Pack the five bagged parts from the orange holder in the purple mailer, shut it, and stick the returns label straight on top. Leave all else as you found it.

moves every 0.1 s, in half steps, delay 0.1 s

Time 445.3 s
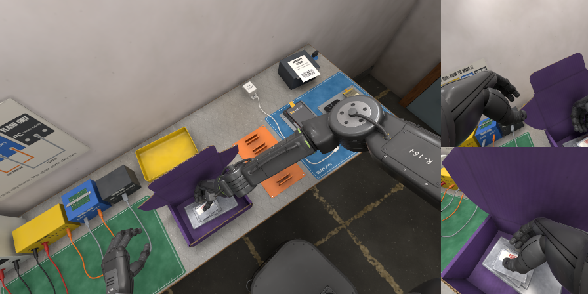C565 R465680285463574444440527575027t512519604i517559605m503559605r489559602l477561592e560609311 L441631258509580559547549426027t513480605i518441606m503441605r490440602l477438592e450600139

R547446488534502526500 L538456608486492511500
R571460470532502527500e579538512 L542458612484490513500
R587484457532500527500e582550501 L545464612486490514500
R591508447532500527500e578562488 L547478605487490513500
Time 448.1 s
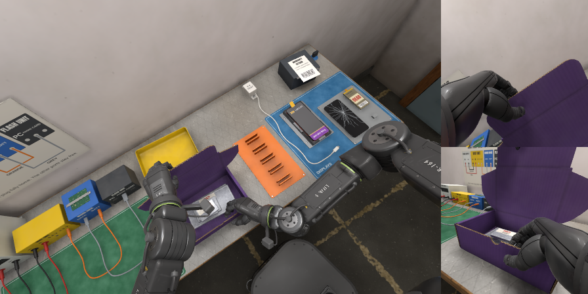C565 R488685274440576475440477576015t513525604i517552605m503554605r489553602l477554592e586631306 L454633295493589545548542423011t513473605i518450606m503448605r490447602l476446592e448618186

Rt500504500i500494500m500496500r500495500l500495500 Lt500495500i500507500m500505500r500505500l500506500
Rt500504500i500494500m500496500r501495500l500495500 Lt499495500i500505499m500505500r500505500l501506500
Rt500504500i500497500m500496500r501495500l500495500 Lt500499499i500502499m500505500r500506500
Rt500504500i500499499m500496500r500496500 Lt500493498i500505499m500500499r500507500l500505500
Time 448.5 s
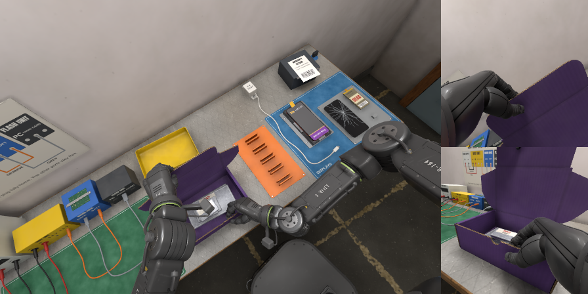C565 R488685274440576476440477576005t513530604i518547606m503549605r489546602l477548592e586631306 L454633295493589545548542423004t513471606i518455606m503454605r489453602l476454592e448618186

Rt500504500m500495500 Lt501486496i499507498m500500499r500507500l500505500
Rt500501500i500498499m500497500r500498500l500498500 Lt501481494i499509497m500501499
Rt500505498i500493498m501500499r500496500l500497500 Lt502480492i499510496m500502499r501504498l502503499
Rt501511496i499490497m501499499r500497500 Lt502480493i499509497r501504498l502504498
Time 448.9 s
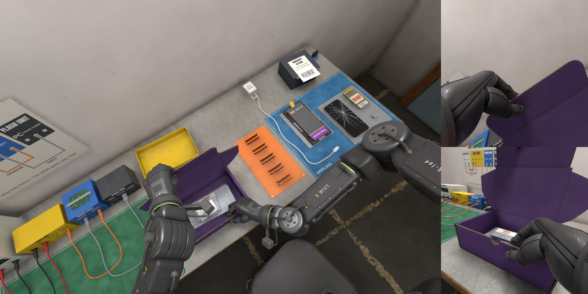C565 R488685274440576475440477576001t513532605i518547606m503544605r489542602l477544592e586631306 L454633295493589544548542423001t513470606i518457606m503456604r489459603l476457593e448618186

Rt501515494i499488496m501498498 Li499508497
Rm500498499r501497499 L501500499503498500500t501481493l502503499
Rm500498499l500499500 L504502493507498504500
Ri499488496 L509502486514498509500
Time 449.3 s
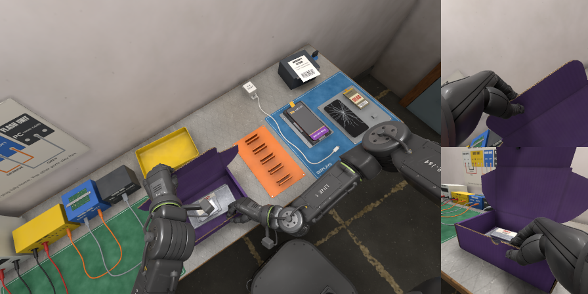C565 R488685274440576476440477577000t513534604i518546606m504544604r489541603l477541592e586631306 L454633295493589544548542423000t513470605i518458605m503457604r489460603l476458592e448618186

L514506478524498516500e510528465
L517510472532498519500
L520516469537500520500
L520520469538500522500
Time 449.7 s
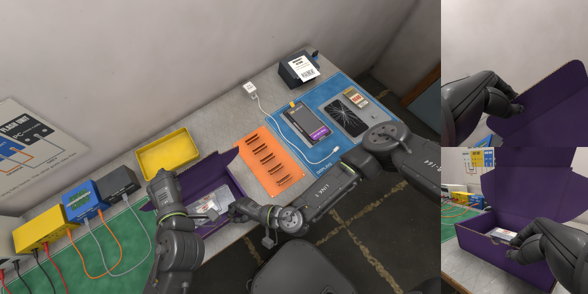C565 R488685274440576475440477577000t513534604i519546607m504544604r490540603l477541592e586631306 L456633293486583554545554429000t513470605i518458606m503457604r489460603l477458593e449622181

L519526473539500523500
L517532475538498525500
L514536478538498522500
L513540482538498522500i499507497r502506497e571570464
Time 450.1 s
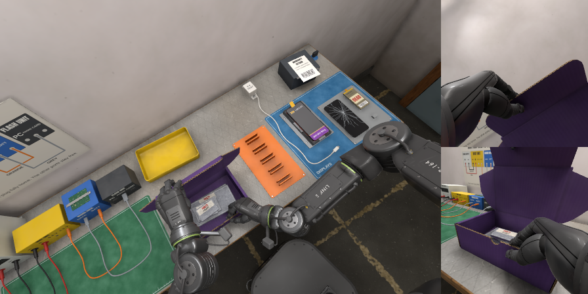C565 R488685274440576476440477576000t513534604i519545606m504544604r490540603l477541592e586631306 L459635288476566571535575443000t513469605i518457606m503457604r489459603l477457593e456632171

L510544485538498522500
L509546486536498523500
L506548489535500522500
L504548493535500522500
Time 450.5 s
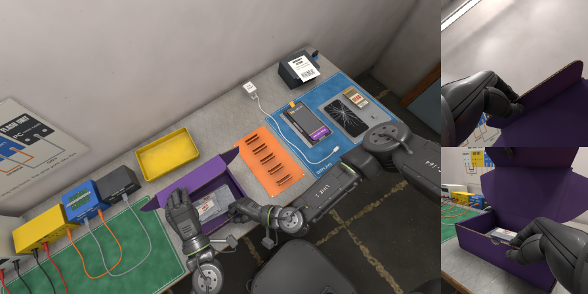C565 R488685274440576475440477576000t513534604i519545606m504544604r490540603l477541592e586631306 L461640285467544584524589462000t513469605i518458605m503456604r489458604l477458592e469644165

L503548497535500522500
L503546500535502522500
L501538501528502517500i500506498m500502499r501507496l500501499
Ri498488495r501496498 L500530503521502513500
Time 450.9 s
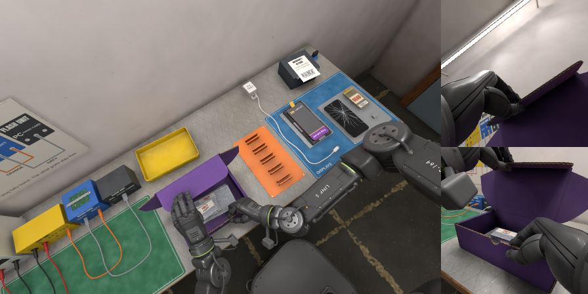C565 R488685274440576476440477576000t513534604i519545606m504544604r490540603l477541592e586631306 L461647284462520590510598483000t513469605i518458605m503456604r489456604l477459592e474648168

L500522503511502506500
hold
Lt501484494i498509497m501505498r502508496l501501500
hold
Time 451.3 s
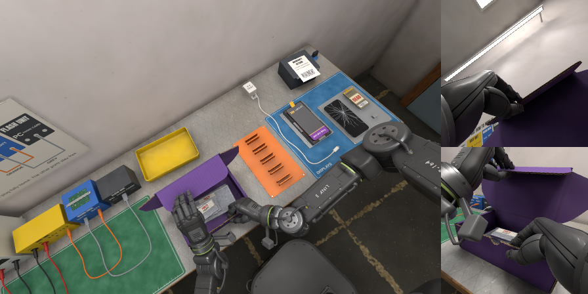C565 R488685274440576476440477576000t513533604i517545606m504544604r490540602l477541592e586631306 L461650285462507592503600494001t513468605i519456606m503454605r488455604l477459592e473648172

Lr502511495
L500500500500500500500
Lm500506497r502510495l500502499
L500500500
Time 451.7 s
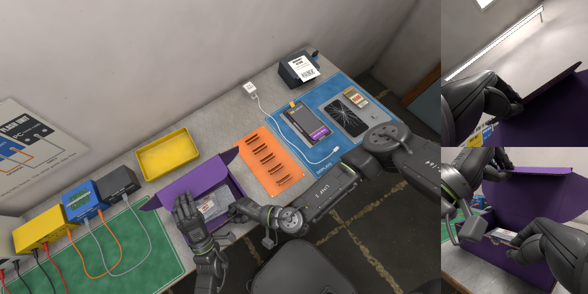C565 R488685274440576476440477576000t513533604i517545606m504544604r490540602l477541592e586631306 L461650285462507592503600494000t512468605i518456606m504454605r489455604l477458592e473648172

hold
hold
L501500499500500500500
hold
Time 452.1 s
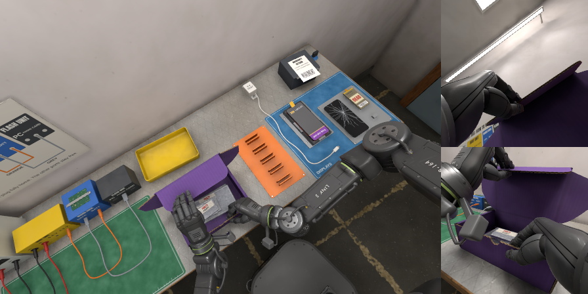C565 R488685274440576475440477576000t513533604i517545606m504544604r490540602l477541592e586631306 L461649285462506592502600495000t513468605i518456606m504455604r490456603l477459592e473648172

hold
hold
Rt500511496i500492497m500499500r500498499 Lt501488496i500506498m500504498r501506497l501501500
R500498500t500504499i500497499m500499500r500499500 L500506500499500496500t500496499i500502500m500501500r500502499l500501500
Rt500499500i500501500m500501500r500501500l500501500 L500512500496502493500t500501500i500499500m500499500r500499500l500499500
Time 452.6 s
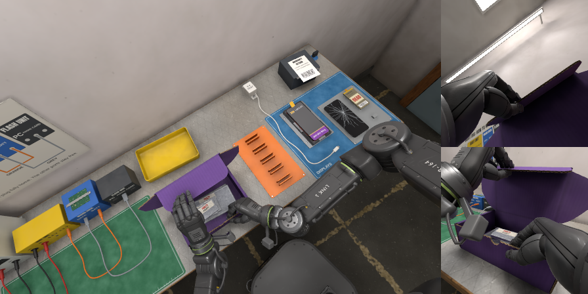C565 R488685274440576475440477576000t513533604i517545606m504544604r490540602l477541592e586631306 L461649285461505592502600495000t513468605i518456606m504455604r490456603l477459592e473648172

Rt500499500m500502500r500501500l500502500 Lt500501500m500499500r500499500
Rt500499500i500502500m500503500r500502500l500503500 Lt500501499i499498500m500498499r500499500l500498500
Rt500498500i500502500m500503500r500503500l500503500 Lt500501499i500497500m500498499r500499499l499497500
Rt500495499i499507499m500506500r500508500l500507500 Lt500505500i500493500m500494500r500493500l499492500
